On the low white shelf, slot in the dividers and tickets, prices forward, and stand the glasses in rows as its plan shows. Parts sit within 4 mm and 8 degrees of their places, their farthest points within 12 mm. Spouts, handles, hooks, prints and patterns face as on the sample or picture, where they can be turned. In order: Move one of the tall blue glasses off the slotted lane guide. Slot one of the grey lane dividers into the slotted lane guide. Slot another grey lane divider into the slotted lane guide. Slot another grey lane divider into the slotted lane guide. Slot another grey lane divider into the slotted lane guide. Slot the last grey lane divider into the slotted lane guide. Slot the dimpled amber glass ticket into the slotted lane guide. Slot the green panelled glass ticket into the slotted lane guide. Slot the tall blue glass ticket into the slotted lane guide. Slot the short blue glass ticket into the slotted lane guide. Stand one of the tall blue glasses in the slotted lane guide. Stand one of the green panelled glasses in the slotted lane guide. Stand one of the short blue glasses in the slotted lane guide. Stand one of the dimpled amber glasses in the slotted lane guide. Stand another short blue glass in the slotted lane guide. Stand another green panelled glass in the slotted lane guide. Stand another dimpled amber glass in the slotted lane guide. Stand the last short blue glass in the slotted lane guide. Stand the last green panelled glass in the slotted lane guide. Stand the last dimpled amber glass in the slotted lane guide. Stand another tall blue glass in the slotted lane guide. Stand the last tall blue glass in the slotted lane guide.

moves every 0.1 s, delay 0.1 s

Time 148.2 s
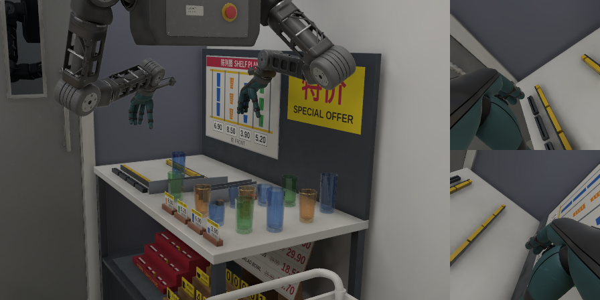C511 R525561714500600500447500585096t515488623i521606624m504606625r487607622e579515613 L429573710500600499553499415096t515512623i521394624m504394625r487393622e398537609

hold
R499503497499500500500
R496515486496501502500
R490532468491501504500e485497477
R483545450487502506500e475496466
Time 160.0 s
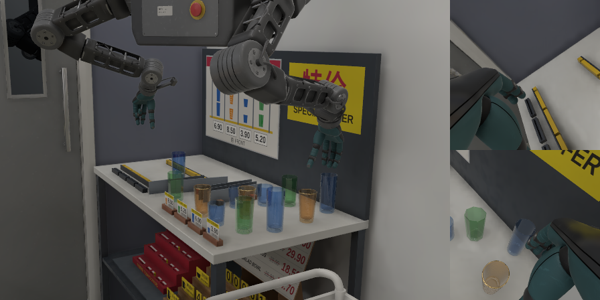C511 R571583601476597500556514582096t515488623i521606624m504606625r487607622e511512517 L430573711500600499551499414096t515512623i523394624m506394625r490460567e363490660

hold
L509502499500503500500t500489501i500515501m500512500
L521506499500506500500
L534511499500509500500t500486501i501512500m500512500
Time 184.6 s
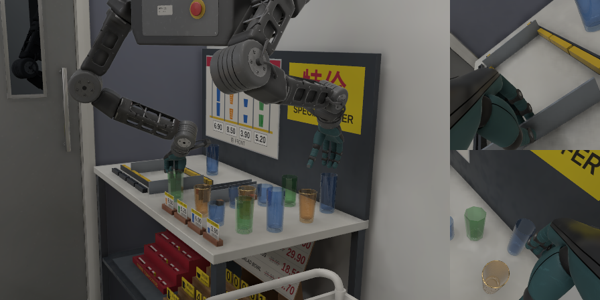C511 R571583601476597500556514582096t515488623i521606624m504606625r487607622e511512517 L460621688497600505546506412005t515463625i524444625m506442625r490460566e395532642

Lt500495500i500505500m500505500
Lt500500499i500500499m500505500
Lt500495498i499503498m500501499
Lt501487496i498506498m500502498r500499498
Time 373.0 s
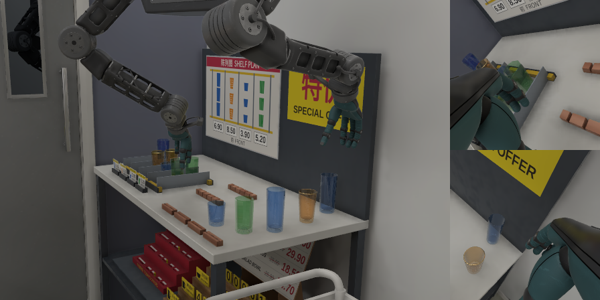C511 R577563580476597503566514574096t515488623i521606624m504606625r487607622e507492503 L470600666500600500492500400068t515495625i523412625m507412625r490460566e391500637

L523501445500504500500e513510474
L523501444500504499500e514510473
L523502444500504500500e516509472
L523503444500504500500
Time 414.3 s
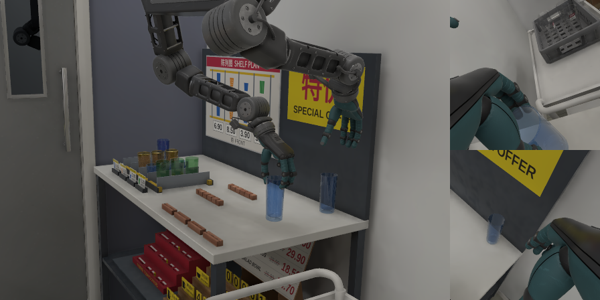C511 R577563580476597503566514574096t515488623i521606624m504606625r487607622e507492503 L538594592499600499428500569045t515486624i524426625m506426625r490458556e459518667

L481473529500488500500
L473477541500484500500
L469482547500481500500
L468487550500480500500
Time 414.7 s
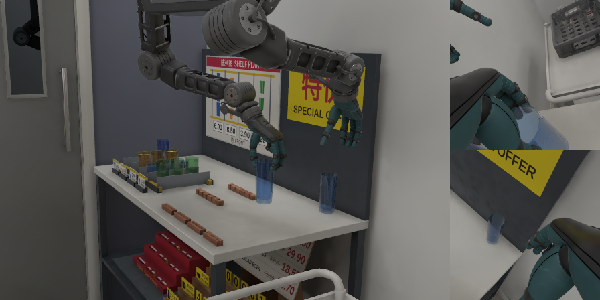C511 R577563580476597503566514574096t515488623i521606624m504606625r487607622e507492503 L530584604499600499417500556045t515486624i524426625m506426625r490458556e446515673

L467491551500479500500
L466493552500479500500
L466495552500479500500
L466496551501479500500e455470507
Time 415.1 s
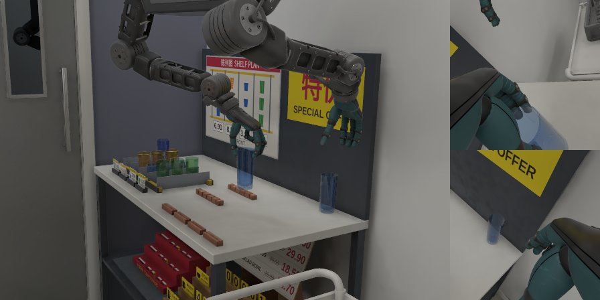C511 R577563580476597503566514574096t515488623i521606624m504606625r487607622e507492503 L517580624500600498405500530045t515486624i524426625m506426625r490458556e422508678

L467497552501479500500e459469506
L467497551500479500500
L466497552500479500500
L466497551500479501500
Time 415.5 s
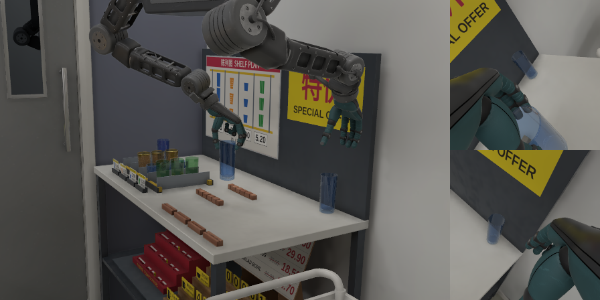C511 R577563580476597503566514574096t515488623i521606624m504606625r487607622e507492503 L503579645500600498400500501045t515486624i524426625m506426625r490458556e405495680

L467496552500479501500
L467497552500479500500
L467497552501479500500
L466497551501479500500
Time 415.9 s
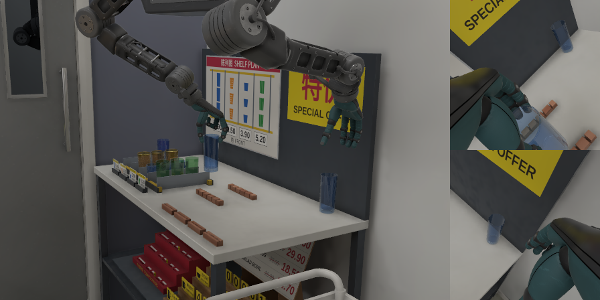C511 R577563580476597503566514574096t515488623i521606624m504606625r487607622e507492503 L490577665500600498404499472045t515486624i524426625m506426625r490458556e394482682

L467496552501479500500e491466511
L466496552500479500500
L467496553500479500500
L466497551500479500500
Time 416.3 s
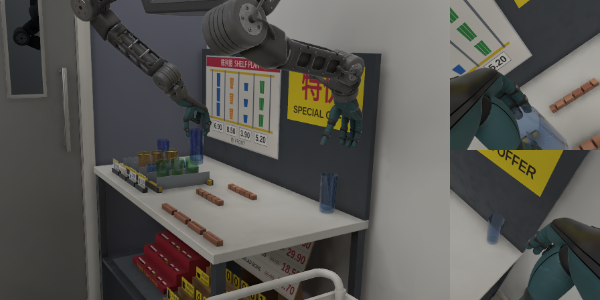C511 R577563580476597503566514574096t515488623i521606624m504606625r487607622e507492503 L476576686500600499416499446045t515486624i524426625m506426625r490458556e389468685

L466497551500479500500
L467496552500479500500
L467496552500478501500
L467496552500478501500
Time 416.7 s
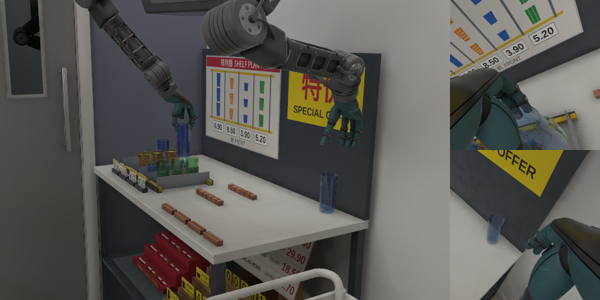C511 R577563580476597503566514574096t515488623i521606624m504606625r487607622e507492503 L463575706500600499435499424045t515486624i524426625m506426625r490458556e389457689

L466496552501479500500
L466496552501479500500
L466497552500479500500
L467496552500479500500
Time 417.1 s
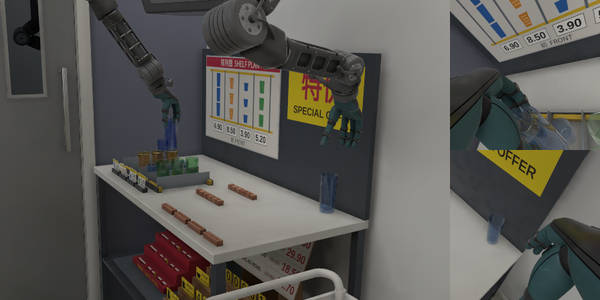C511 R577563580476597503566514574096t515488623i521606624m504606625r487607622e507492503 L449573727500600499460499408045t515486624i524426625m506426625r490458556e390450691

L467496552500479501500
L467499551500479501500
L468503550500480500500
L470513546501481500500
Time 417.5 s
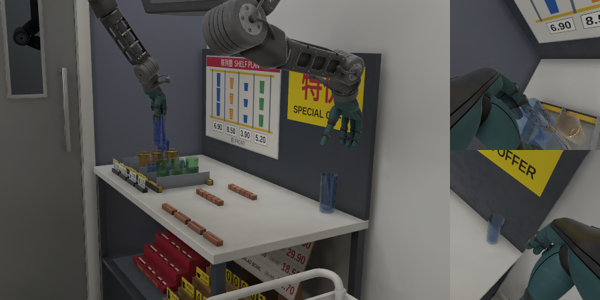C511 R577563580476597503566514574096t515488623i521606624m504606625r487607622e507492503 L436573748500600499488499401045t515486624i524426625m506426625r490458556e390450692

L474524540501484501500
L480538530500488501500
L486550520500492500500
L493552511501495500500
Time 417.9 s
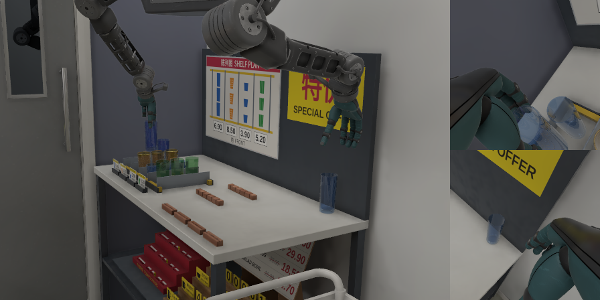C511 R577563580476597503566514574096t515488623i521606624m504606625r487607622e507492503 L426583763500600499508499400045t515486624i524426625m506426625r490458556e392465689

L498545504
L500529502
L500514500500500501500
hold
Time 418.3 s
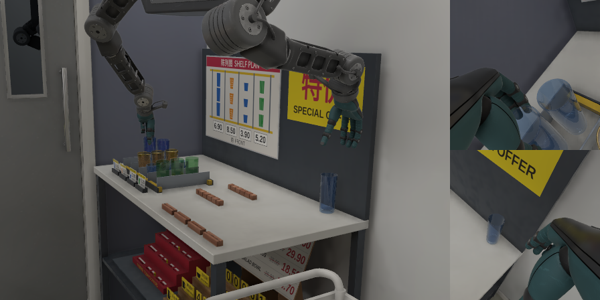C511 R577563580476597503566514574096t515488623i521606624m504606625r487607622e507492503 L425599765501600500511500401045t515486624i524426625m506426625r490458556e399484686

hold
hold
L500503501501500500500
L499506501
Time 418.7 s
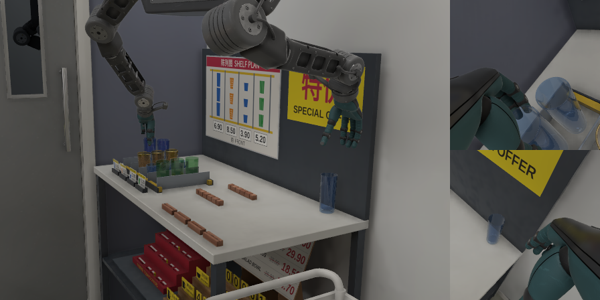C511 R577563580476597503566514574096t515488623i521606624m504606625r487607622e507492503 L425599765500600499512499401045t515486624i524426625m506426625r490458556e400485685

L500508501
L500506501t501486498i499507499m500508498r500499500
L501504501t500495500i500502500m500503500
Lt500501500i500499500m500499500r500501500
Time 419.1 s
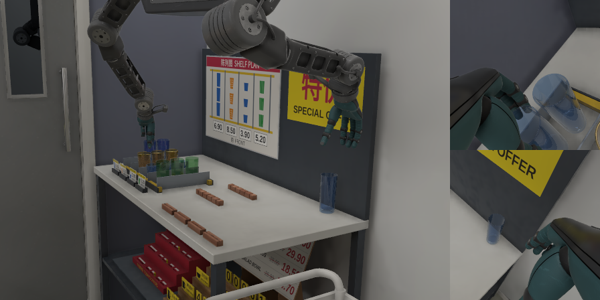C511 R577563580476597503566514574096t515488623i521606624m504606625r487607622e507492503 L425602765500600500512500401046t515486624i524426625m506426625r490457556e401487685

Lt500503500i500497500m500497500r500501500
Lt500504500i500495500m500495500
Lt500507500i500490500m500489500r500501504
Lt500503500i500492500m500492500r500502506
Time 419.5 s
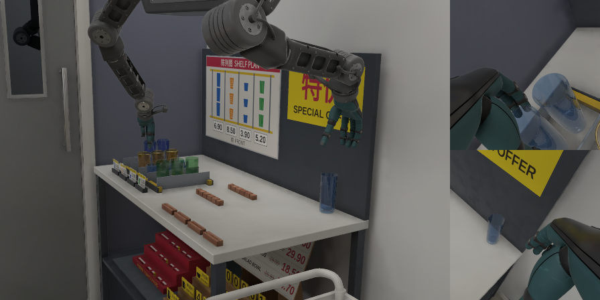C511 R577563580476597503566514574096t515488623i521606624m504606625r487607622e507492503 L425602765500600500512500401054t515490625i524422625m506422625r490458556e402488685

Lr500502506
Lt500498500r500500506
Lr500500504
hold
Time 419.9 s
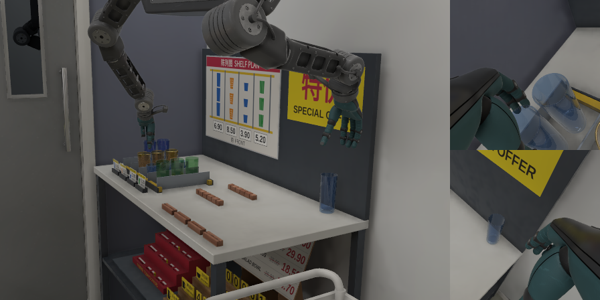C511 R577563580476597503566514574096t515488623i521606624m504606625r487607622e507492503 L425602765500600500512500401062t515492624i524415625m506415625r490460564e402488685

Lr500500501
Lr500500501
hold
L500494500
L501484499500501500500
L507476494501504500500t500503500i500497500m500497500
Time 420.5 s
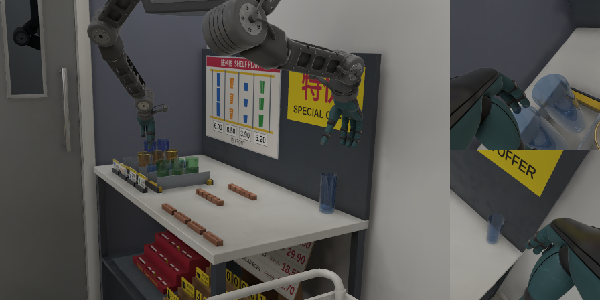C511 R577563580476597503566514574096t515488623i521606624m504606625r487607622e507492503 L425601765500600500512500401062t515491625i524415625m506415625r490460566e401487685

L518476485501508500500e483474503
L531481473501513501500t500503500
L540485466501517501500m500499500
L545490462502520501500
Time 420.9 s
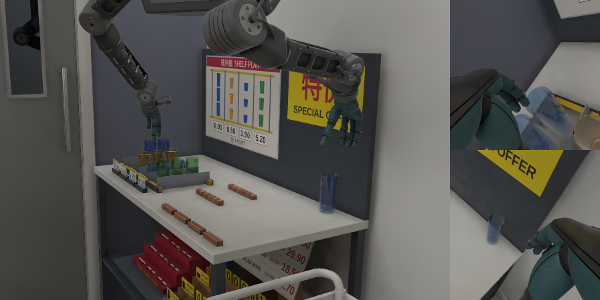C511 R577563580476597503566514574096t515488623i521606624m504606625r487607622e507492503 L433592758499600502499502400067t515494625i524412625m506412625r490460566e395478686

L547494461502521501500
L547496461502521501500
L547498460502521501500
L547499461502521501500e503507498
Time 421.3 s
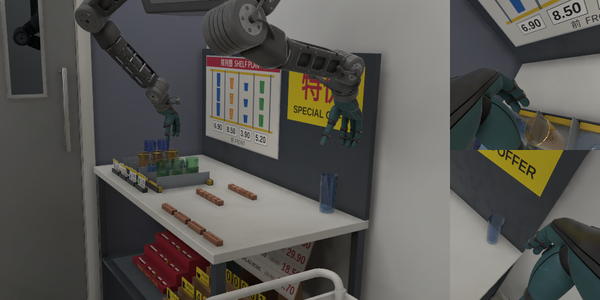C511 R577563580476597503566514574096t515488623i521606624m504606625r487607622e507492503 L452590743499600505470504405068t515495625i524412625m506412625r490460566e392476684

L547500461502521501500e505509499
L547499461502521500500
L546500460502520500500
L546500461502520501500
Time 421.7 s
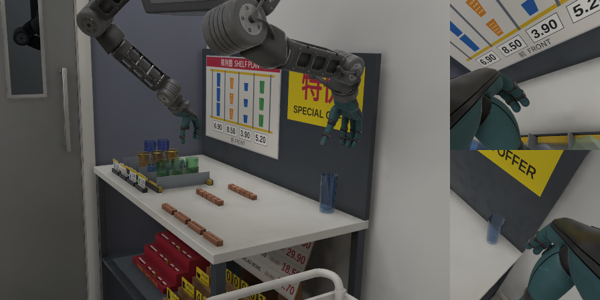C511 R577563580476597503566514574096t515488623i521606624m504606625r487607622e507492503 L470589727499600509444507417068t515495625i524412625m506412625r490460566e394480683

L547500462502521501500
L547500461502521501500
L547499460502521501500
L547499461502520501500e519517504
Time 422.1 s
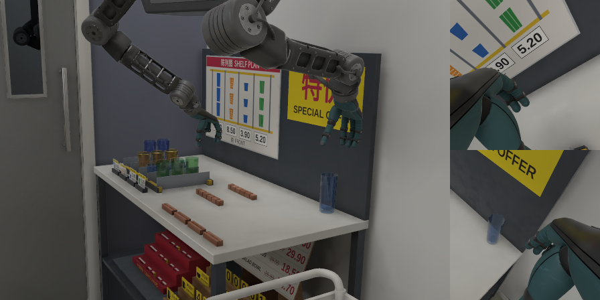C511 R577563580476597503566514574096t515488623i521606624m504606625r487607622e507492503 L489589712500599512423508437068t515495625i524412625m506412625r490460566e398487682

L547499461502520501500e522516505
L546499461502521501500e524517505
L546500461502521501500e526517505
L546500462502521501500e530517506
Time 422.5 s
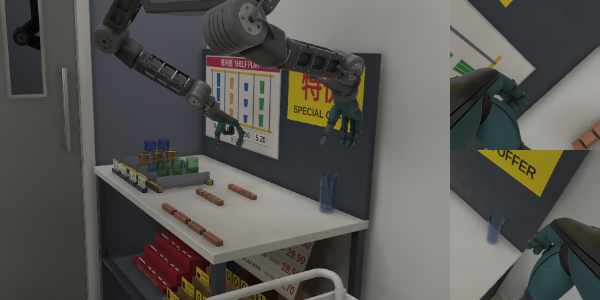C511 R577563580476597503566514574096t515488623i521606624m504606625r487607622e507491503 L508589696503599514408508462068t515495625i524412625m506412625r490460566e406494683

L547499462502520501500e533516507
L547499461502521501500e536515507
L546500460502521501500e540513508
L546499461502521501500e543511508
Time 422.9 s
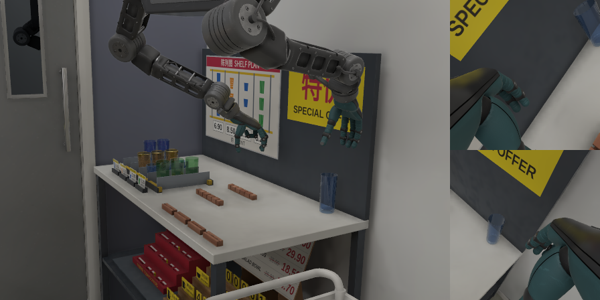C511 R577563580476597503566514574096t515488623i521606624m504606625r487607622e507492503 L527589681506598516401507490068t515495625i524412625m506412625r490460566e419500686

L546499461502520501500e547509508
L547499461502520501500
L547499461502521501500
L547499461502521501500
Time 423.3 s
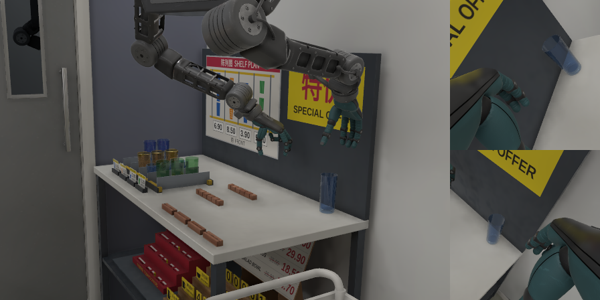C511 R577563580476597503566514574096t515488623i521606624m504606625r487607622e507492503 L546589666509598518402506518068t515495625i524412625m506412625r490460566e438504689

L546500462502521501500
L546500461502520501500
L546501462502520501500
L546502461502521501500e570483491
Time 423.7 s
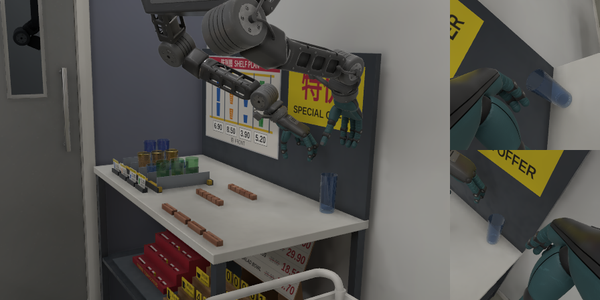C511 R577563580476597503566514574096t515488623i521606624m504606625r487607622e507492503 L564589650513598518411503545068t515495625i524412625m506412625r490460566e461504689

L546505462502521501500e574478485
L540507467502518501500
L529510475501512501500
L516509486501507501500
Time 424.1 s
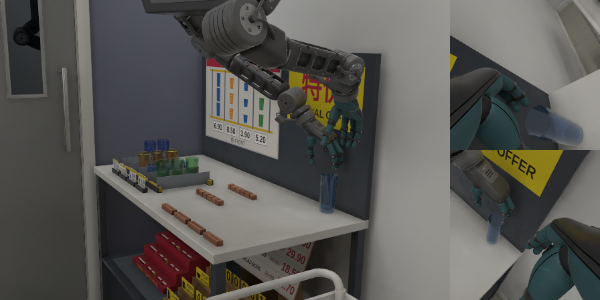C511 R577563580476597503566514574096t515488623i521606624m504606625r487607622e507492503 L582591637516597517426500567068t515495625i524412625m506412625r490460566e489497684

hold
L501501499
hold
hold
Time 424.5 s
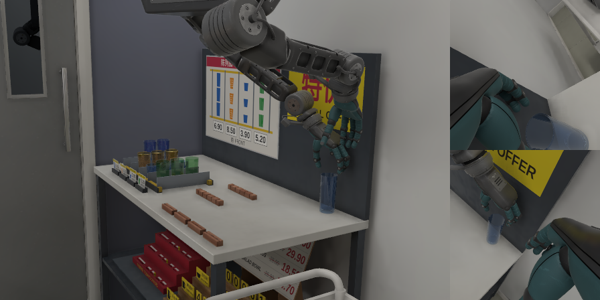C511 R577563580476597503566514574096t515488623i521606624m504606625r487607622e507492503 L584593634516597517429499570068t515495625i524412625m506412625r490460566e496494679

L500507500
L500514501
L500518500e498511487
L500517500e495514486
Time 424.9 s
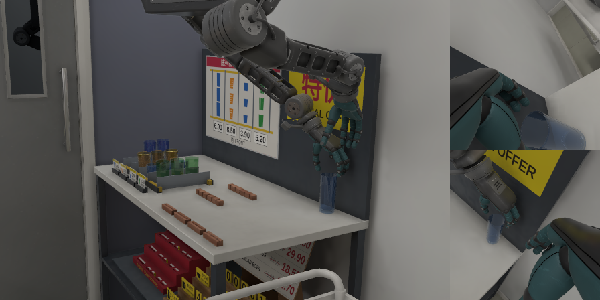C511 R577563580476597503566514574096t515488623i521606624m504606625r487607622e507492503 L584597635516597517429499570068t515495625i524412625m506412625r490460566e497495678

L499516500e496512487
L500514500e500507489
L501509500e501503492
hold
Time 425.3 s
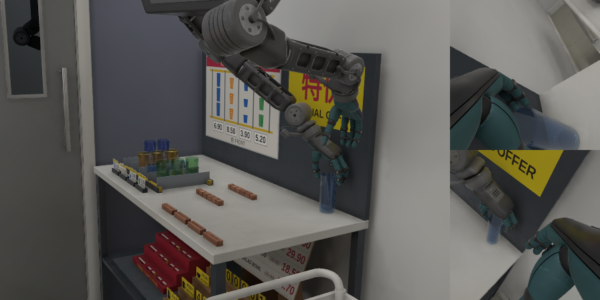C511 R577563580476597503566514574096t515488623i521606624m504606625r487607622e507492503 L584603635516597517429500570068t515495625i524412625m506412625r490460566e496500673

hold
Lt500496500i500505500m500505500
hold
Lt500496500i500505500m500505500
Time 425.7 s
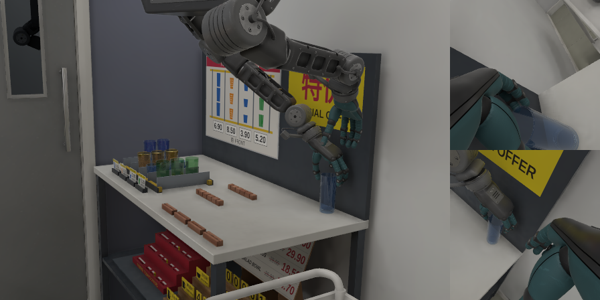C511 R577563580476597503566514574096t515488623i521606624m504606625r487607622e507492503 L585603634516597517429500570063t515493625i524415625m506414625r490460566e496500672

Lt500496500i500505500m500505500
Lt500496500i500505500m500505500
Lt500496500i500505500m500505500
Lt500496500i500505500m500505500
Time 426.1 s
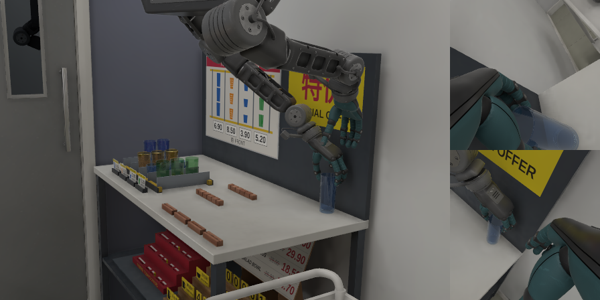C511 R577563580476597503566514574096t515488623i521606624m504606625r487607622e507492503 L584603634516597517429500570052t515488625i524421625m506421625r490460566e496500672

Lt500496500i500505500m500505500
Lt500501500i500505500m500505500
Lt500496500i500502500m500501500
Lt501488499i499503499m500503499r500499498
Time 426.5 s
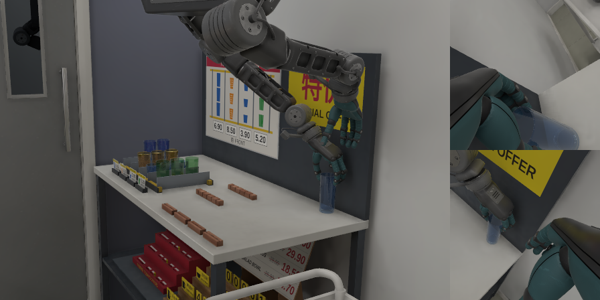C511 R577563580476597503566514574096t515488623i521606624m504606625r487607622e507492503 L585603634516597517429500570048t515488625i524425626m506425626r490460566e496500672

Lt501480497i499506499m500505498r500500497
L500499500i499508499m500507498r500500497
L500492500t501481497i499511498m500510497r500500497e493502505
L500485500t501482497r500500497e488504509
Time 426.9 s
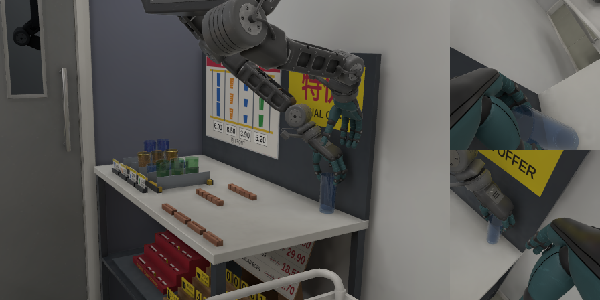C511 R577563580476597503566514574096t515488623i521606624m504606625r487607622e507492503 L584603634516597517429499570045t515484624i524424626m506424625r490460563e496500672

L500481500r500500497
L500482500r500499497
L501487500
Lr500499497
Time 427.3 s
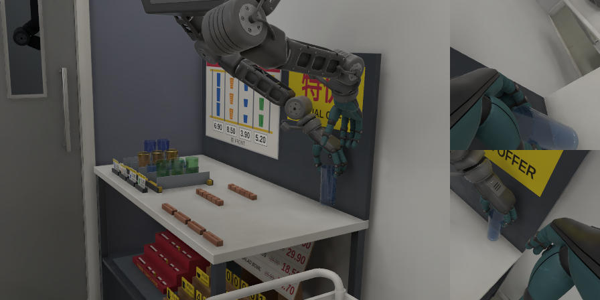C511 R577563580476597503566514574096t515488623i521606624m504606625r487607622e507492503 L584596634516597517429499570045t515485624i524425625m507425625r490459559e492501675

hold
L500500500
Lr500499499
L497496502499499500500
L492488506499496500500
